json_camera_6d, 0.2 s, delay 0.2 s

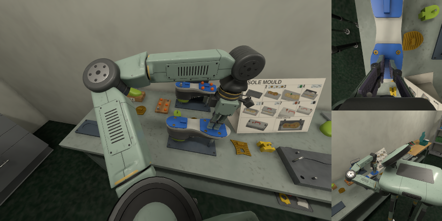R 196 54 455, 0 71 71, 19 -69 70, 11. Base. Head -12 45. Camera 1349, 0 -71 -71
{"arm": {"position": [0.196, 0.054, 0.455], "rotation": [-0.982, -0.137, 0.134, 0.191, -0.692, 0.696], "gripper": 0.011}, "base": [0.000, 0.000, 0.000], "head": [-0.208, 0.785]}

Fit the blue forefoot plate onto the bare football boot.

{"arm": {"position": [0.196, 0.055, 0.455], "rotation": [-0.982, -0.135, 0.135, 0.191, -0.692, 0.696], "gripper": 0.022}, "base": [0.000, 0.000, 0.000], "head": [-0.211, 0.784]}
